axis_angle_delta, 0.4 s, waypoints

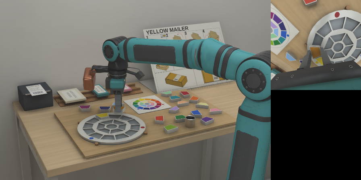R 423 336 62, 0 -1 -100, -99 15 0, 31. Camera -981 401 667, 93 -8 -36, -9 -100 0

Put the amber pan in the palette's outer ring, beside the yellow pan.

position: 0.1 1.7 -0.7; rotation: 0.32 -0.10 -0.94 1.2; gripper: 0.0
